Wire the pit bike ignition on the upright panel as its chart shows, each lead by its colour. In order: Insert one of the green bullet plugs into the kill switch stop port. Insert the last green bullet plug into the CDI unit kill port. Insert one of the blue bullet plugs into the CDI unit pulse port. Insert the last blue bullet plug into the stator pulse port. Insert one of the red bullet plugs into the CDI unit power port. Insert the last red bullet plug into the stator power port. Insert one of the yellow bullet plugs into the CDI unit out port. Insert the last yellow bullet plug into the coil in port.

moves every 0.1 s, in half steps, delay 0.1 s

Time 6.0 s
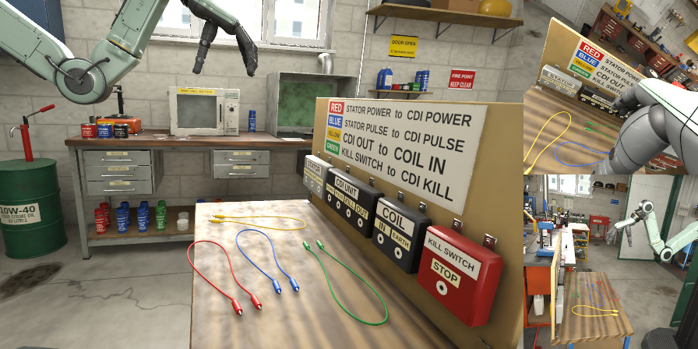C516 R475486444500600500600500496115t519487648i527625649m505626650r484626645e396498428

hold
Rm500498500
Ri497500500m500477498r500488501
Ri495500500m501448482r500451492
Ri494500499m502437455r502431465
Ri495500499m502456451r503443438
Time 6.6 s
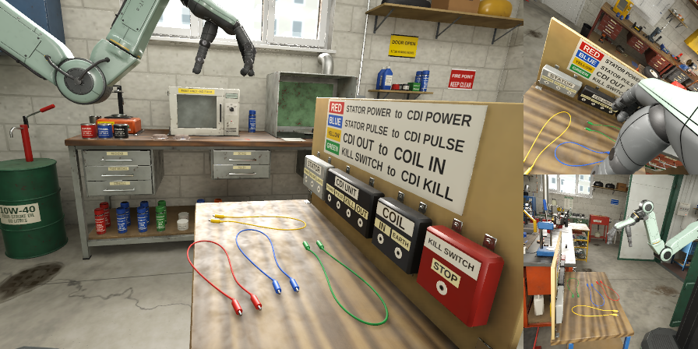C516 R475486444500600500600500496097t519487648i523624649m506582638r483588642e396498428

Rm502483467r504475447
Rm501496487
Rm500499493
Ri500501500m500500494
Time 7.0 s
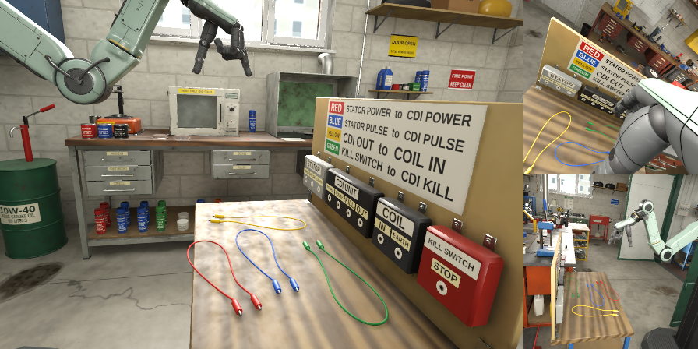C516 R475486444500600500600500496080t520487647i520620650m508553595r487548581e396498428

R498506494t500503501i500498500m500500496
R495516484502500498500t500507501i500494500
R488534467506500496500t500510501i500492500
R481552451508500496500t500510500i500491499
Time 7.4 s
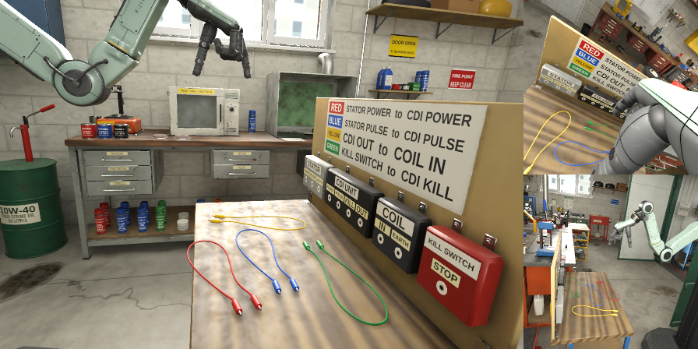C516 R474488442501600501600499496072t520493649i520615650m508553590r487548580e393502425

R475564437510500497500t500510500i500491500
R472572430510498497500t500510500i500490498
R470574428510498499500t500510499i500490492
R470574428512500501500t500510495i501490486
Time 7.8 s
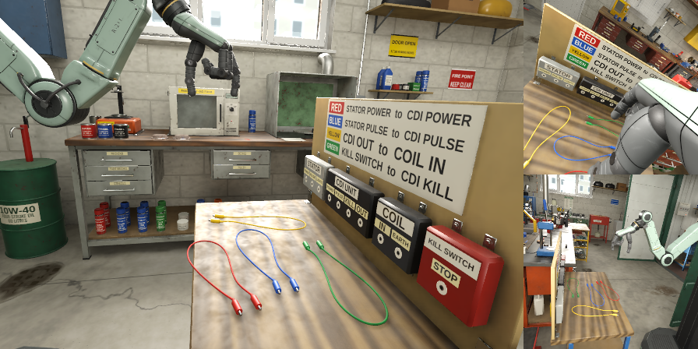C516 R468503428503600508600497497052t520506649i520601649m508553590r487548580e380515413

R470574428512500501500t500510488i502491484
R468574426510500501500t502511483i502492489
R468574426510500503500t502508485i502491495
R468574426510500503500t501508492i501491499
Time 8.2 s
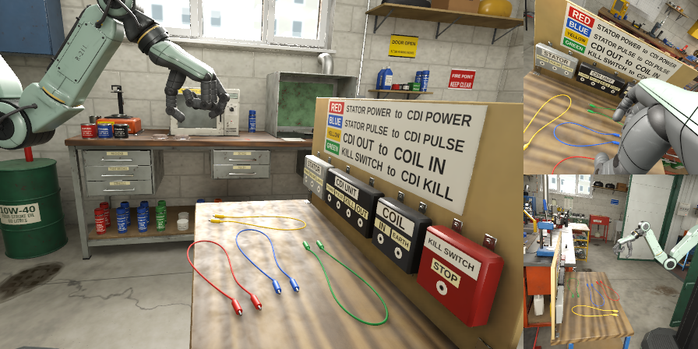C516 R461519413503598517600497497030t522521634i522588631m508553590r487548580e365524403

R470570430510500503500t500509497i500495500
R471566436508502502500t500509499i500496500
R477552449506502502500t500506500
R484534465504500502500t500498500i501495499r500501499
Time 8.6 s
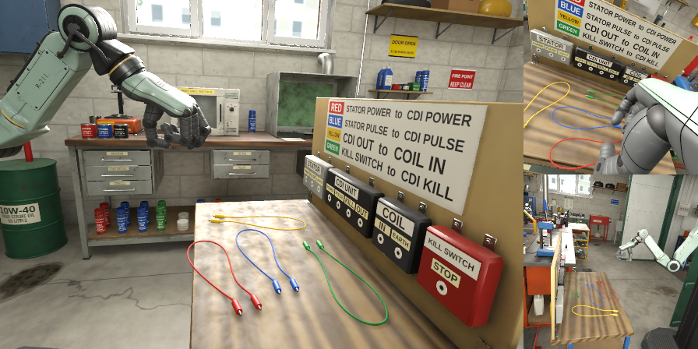C516 R455534398501597524600499496016t522531628i523580630m508552590r487548580e354528398

R491518482t501507497i502487495m500500497r500500497
R496508494500500500500t501500500i500501500m500500501r500500499
Rt501501500i500502501m500500501
Rt500499502i499507503r500500501
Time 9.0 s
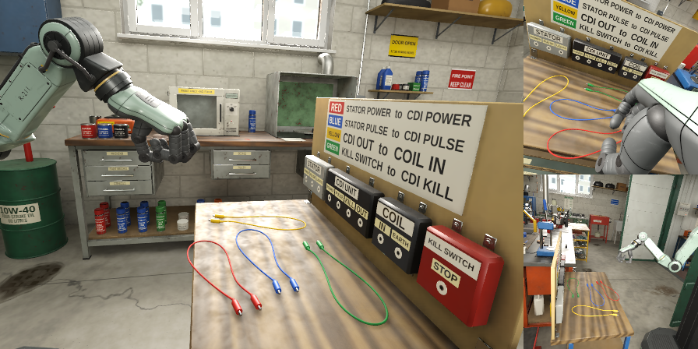C516 R453538395501597526600500497011t523534628i524575629m508552589r487548579e352528398

hold
B500500504
B500500515
B500500529
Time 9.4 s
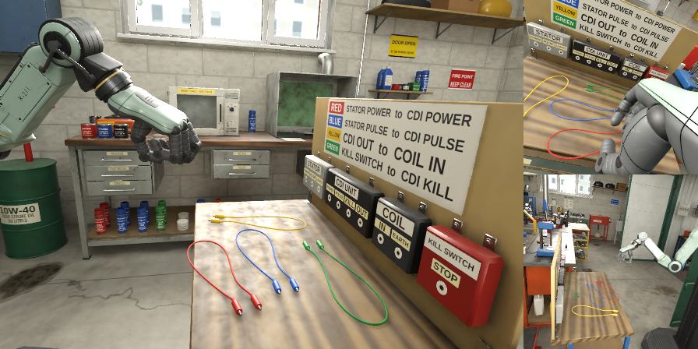C516 R453538396501597526600500498013t523534629i523579631m508552590r487548579e352528399

R502500504 B500500541
B500500549
B500500554
B500500554
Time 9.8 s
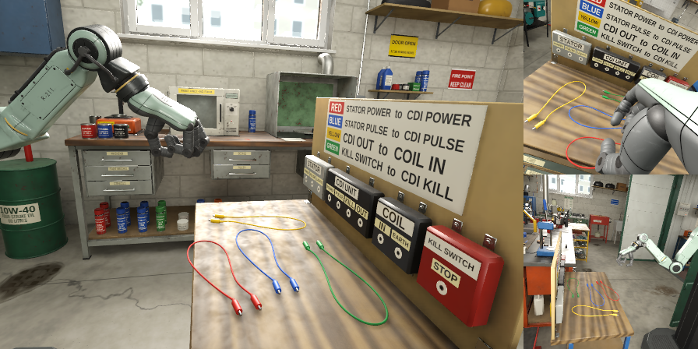C516 R454538416497597526599500511013t523534629i523579631m508552590r487548579e353528406

B500500550
B500500542
B500500531
B500500517
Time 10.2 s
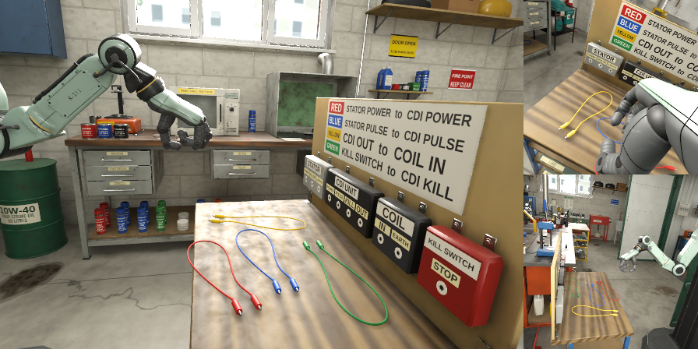C516 R451538439494597525597500525013t523534629i523579631m508552590r487548579e353528413

R499500496 B502500505
B508500500
B517500499
B527500500
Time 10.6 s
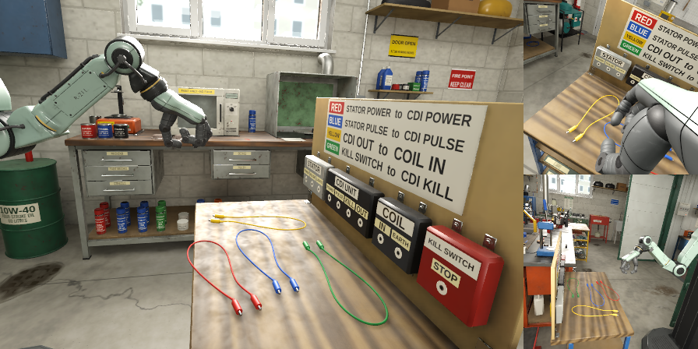C516 R452537441494597525596500527013t523534629i523579631m508552590r487548579e356528415

B536500500
B543500500
B549500500
B554500500
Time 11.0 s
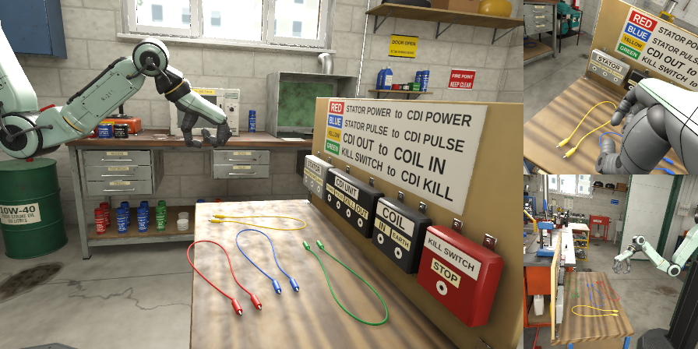C516 R469538446493597525596500527013t523534629i523579631m508552590r487548579e374528420

B557500500
B559500500
B559500500
B558500500
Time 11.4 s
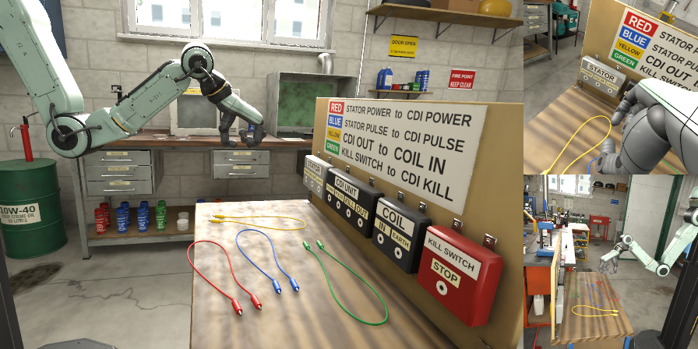C516 R493538453493597525596500527013t523534629i523579631m508552590r487548579e399528427

B554500500
B550500500
B544500500
B537500500
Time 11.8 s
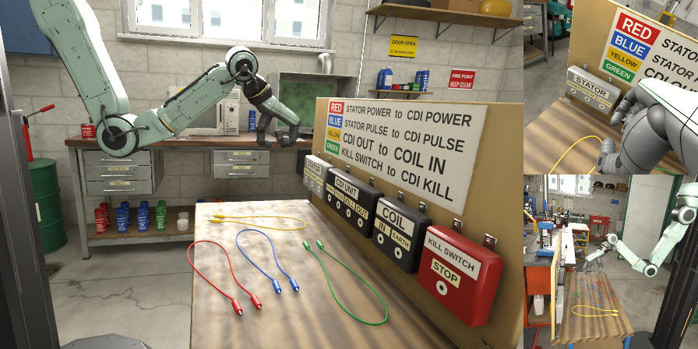C516 R516538459493597525596500527013t523534629i523579631m508552590r487548579e421528432

B528500500
B519500500
B510500500
B502500495
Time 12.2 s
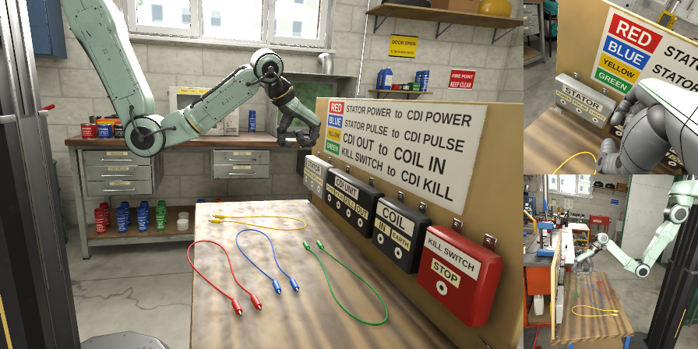C516 R527538462493597525596500527013t523534629i523579631m508552590r487548579e430528435

B499500485
B499500475
B500500475
B500500486
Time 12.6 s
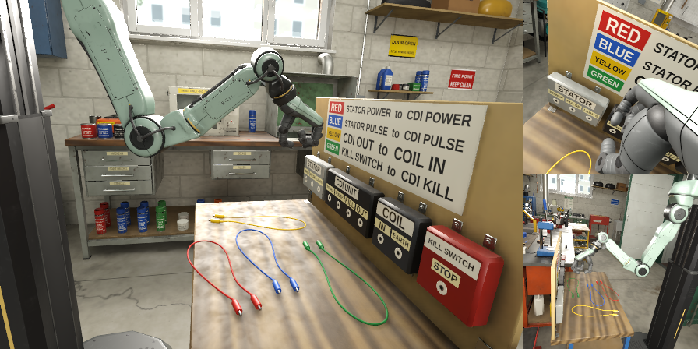C516 R528537454495597525598500522013t523534629i523579631m508552590r487548579e429528432

hold
hold
hold
hold
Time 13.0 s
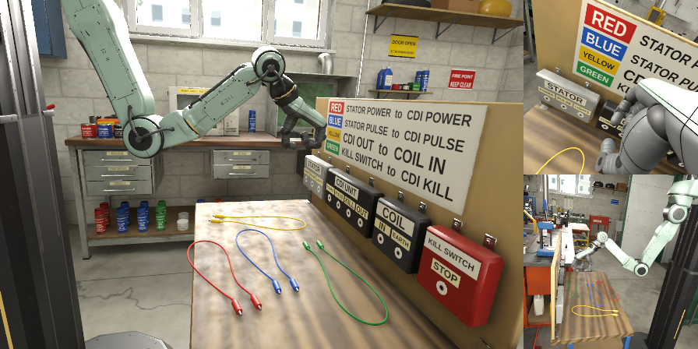C516 R528538452495597525598500520013t523534629i523579631m508552590r487548579e430528431

hold
R500512492
R501526484502500501500
R501548469506500502500
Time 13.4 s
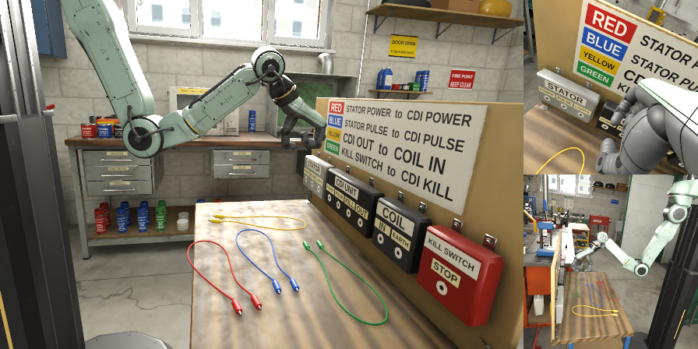C516 R528540451495597525598500520013t523534629i523579631m508552590r487548579e428529431

R503566455508500500500
R503580447508500500500
R503586442508500502500
R503588442508502502500
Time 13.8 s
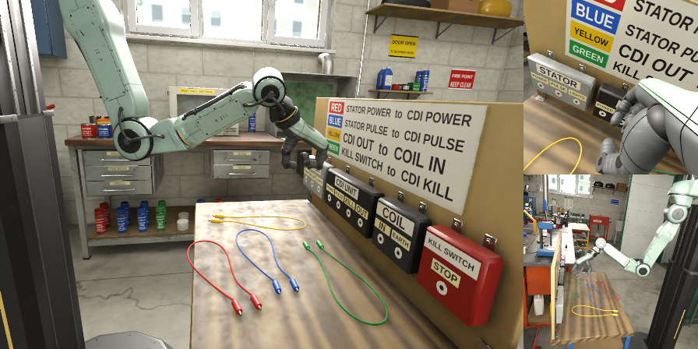C516 R529555441493595531598500521013t523534629i523579631m508552590r487548579e424530427

R503588442506502500500
R503590440506502500500
R503588440508500500500
R501582446508500502500
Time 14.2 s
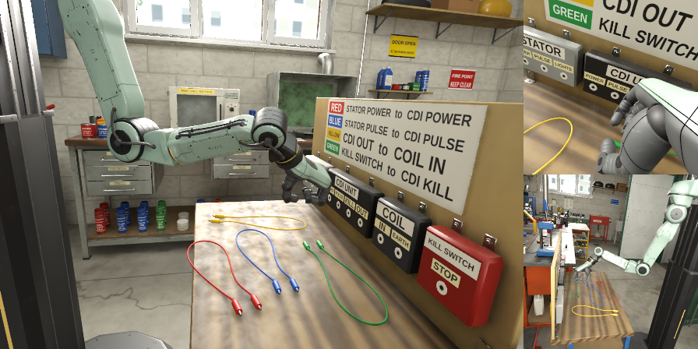C516 R529574429492592537598500520013t523534629i523579631m508552590r487548579e425530423

R502572452506502502500
R502552465
R501532477501500498500
R498514491500500500500
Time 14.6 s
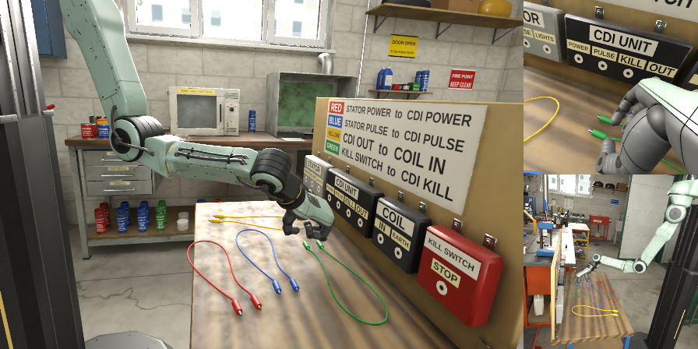C516 R530588419491591541598500520013t523534629i523579631m508552590r487548579e428528419

R501504498
hold
hold
R502506507499502496500
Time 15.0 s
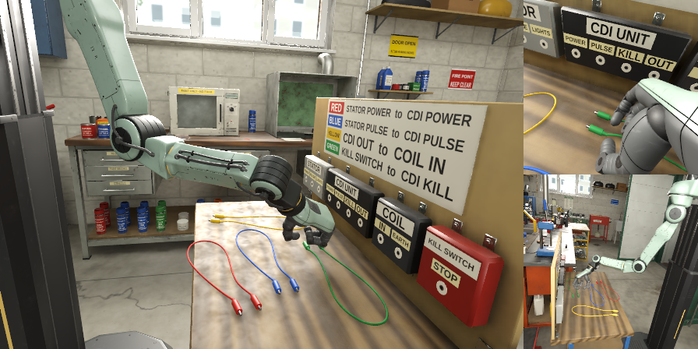C516 R530590419491591542598500520013t523534629i523579631m508552590r487548579e428528419

R504516516500504492500
R507528527503504489500
R509538532502504486500
R507538525501504490500
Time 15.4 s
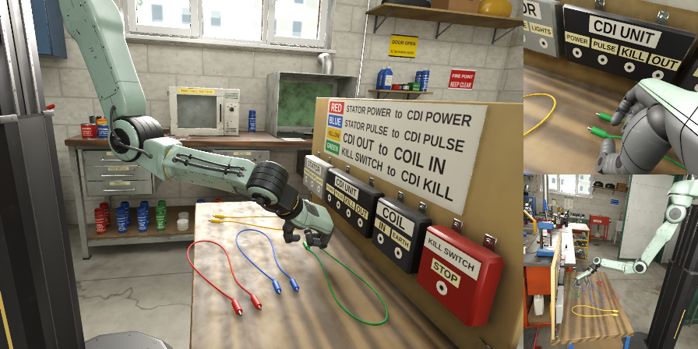C516 R532594423498590543598493517013t523534629i523579631m508552590r487548579e426529421

R500530513501504496500
R491520502500502500500
R484510499499500504500
R480506496498500508500
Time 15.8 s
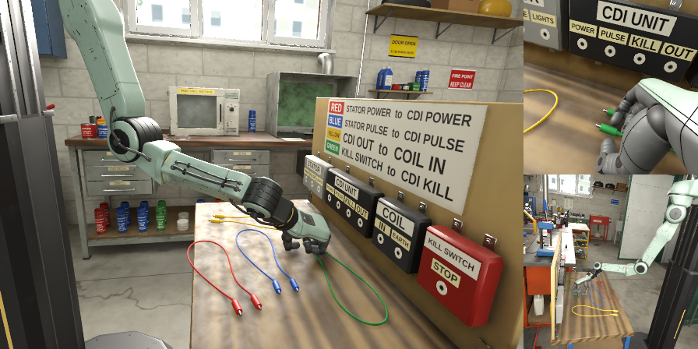C516 R531600425501590543598491516013t523534629i523579631m508552590r487548579e424529422

R482506497497500510500
R490506499499500510500
R496508499499500510500
Rt499498500
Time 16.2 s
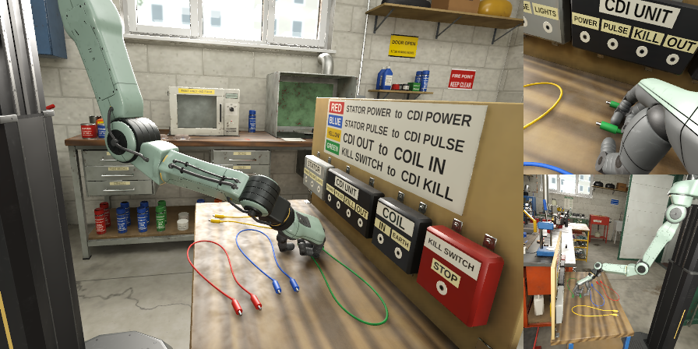C516 R528601425495591542599498515012t523535628i523580631m508552590r487548579e425529422

hold
Rt498497500
hold
Rt499500501i499498500
Rt500503501i500495500
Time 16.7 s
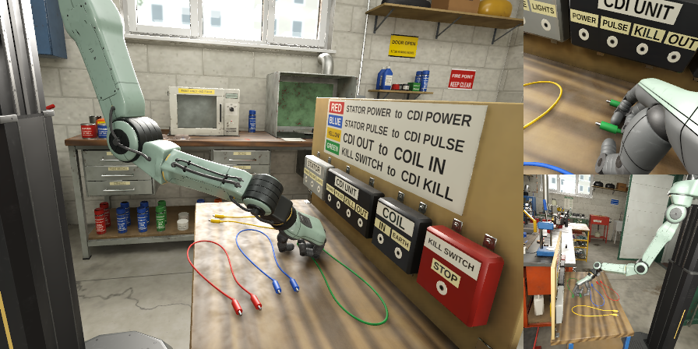C516 R528601425494591541599500516013t522533628i523579630m508552590r487548579e425529422

Rt500504501
Ri501495500
Rt500503500i501495500
Ri500495500
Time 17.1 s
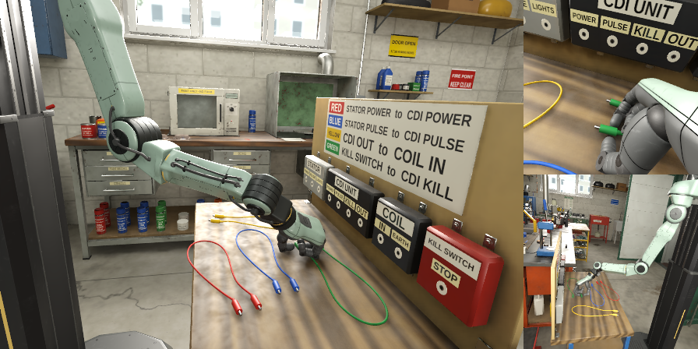C516 R528601424493591541599500516007t523537628i524574631m508552590r487548579e425529422

Rt499502500i500495500
Rt499503500i500495500
R499504502i500495500
Rt499499501i500499500
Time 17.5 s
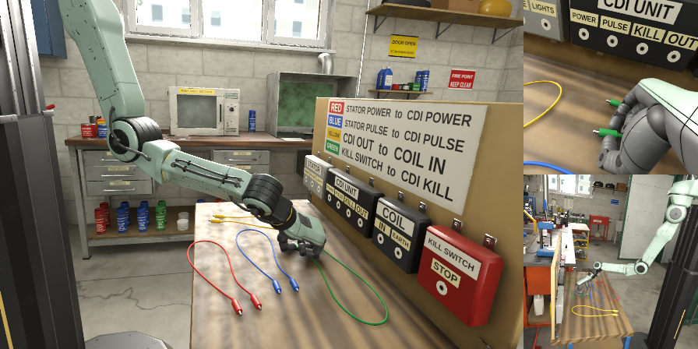C516 R528601424494591541599500516002t523539628i524568631m508552590r487548579e425529422

Rt500504499i501496498m500500498r500500499
Rt501508497i502492496m500500496r500500496
Rt501511495i502489494
Rm500500496r500500496
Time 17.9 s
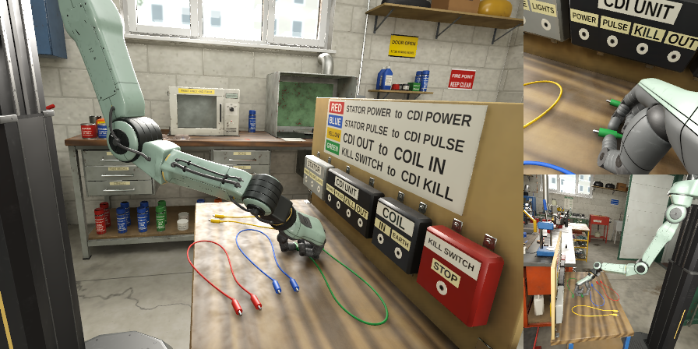C516 R528601425493591541599500516000t523540628i525566630m508552587r487548577e425529422

Rt500511496m500500496r500500497
Ri502490495m500500496r500500497
Rm500500496r500501497
Rm500500496r500501497
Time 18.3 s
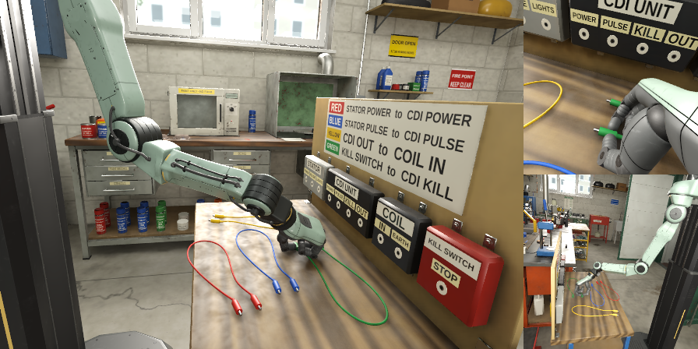C516 R528601425493591541599500516000t523541628i525566630m508553582r487548573e425529422

R501500502
R501492502m500501497r500501497
R503480497500504500500t500509496i501492496
R506466487500508500500t500506497i501495497m500501498r499501498
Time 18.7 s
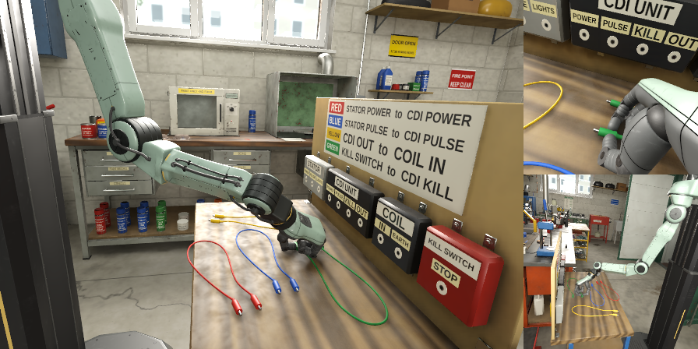C516 R528600425494591541599500515000t523541629i525566630m508553577r487550569e424530422

R513462464500520500500t500505498i501496498r499502499
R524464440500534500500
R532468420500546500500i501494497
R538474407500554500500t500506497i501493497
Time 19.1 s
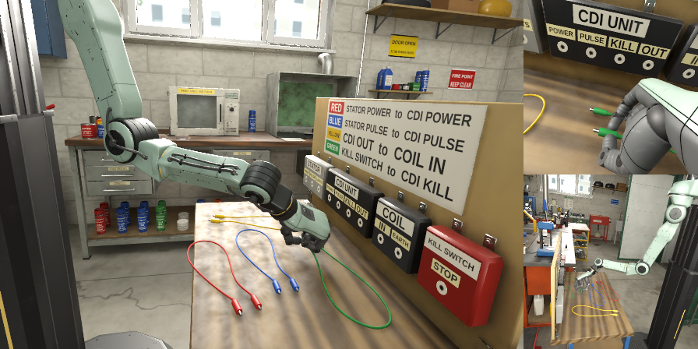C516 R532592415502591542600500495000t523541629i525566631m508554576r486552567e423530421

R542476402500558500500t500508496i501492496
R542476400498560499500t501509496
R542476400498560499500t501510495i502491494
R542476402498560499500t501511495i502490494
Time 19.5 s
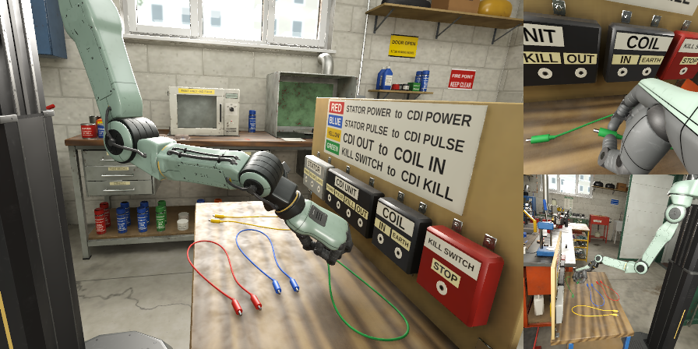C516 R542587393519591538588501453000t523541629i525566631m508554576r486552567e426529419

R542476402498560499500
R541478406498558499500
R542478408496556499500
R542478408496558501500
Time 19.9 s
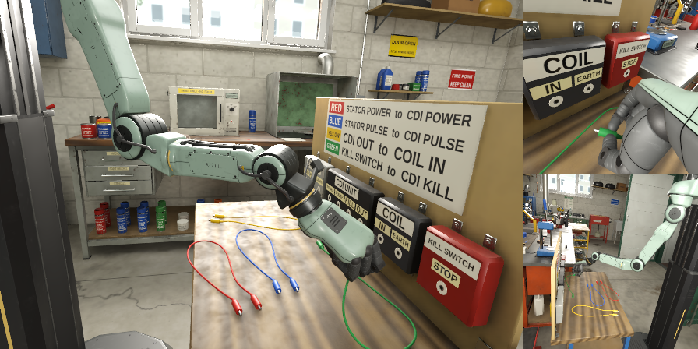C516 R551582371534590526560501420000t523541629i525566630m508554576r486552567e435525415

R540478410498556501500
R538478415498552499500
R530482434498542499500
R521488458498528501500
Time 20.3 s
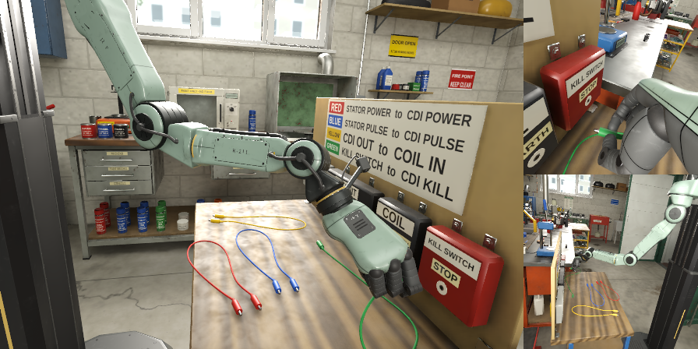C516 R560577351542590511524501403000t523541629i525566630m508554576r486552567e449516409

R510496480498514501500
Rt501510495i502491495
Rt501507497i501494497
R500498500t501505498i501496498
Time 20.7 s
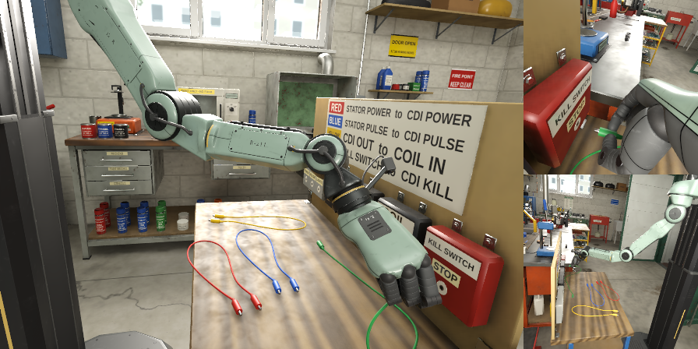C516 R562576347542590506515500401000t523541629i525566630m508554576r486552567e452513408

hold
R508500502500504500500t500505498
R515500505500506500500
R523500507501508498500
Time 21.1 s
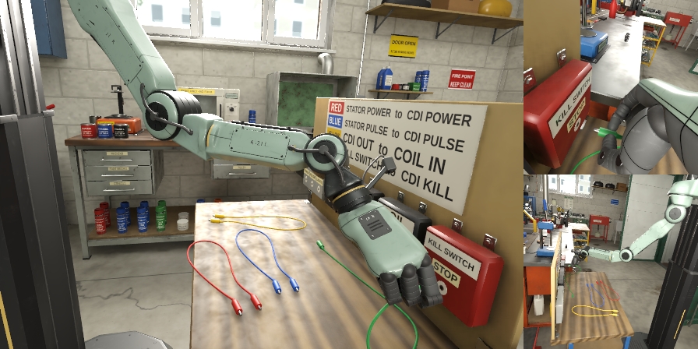C516 R563576347543590505513500401000t523541629i525566631m508554576r486552567e454512408

R527500506501508498500
R524500505500506500500
R516500503
R510500503
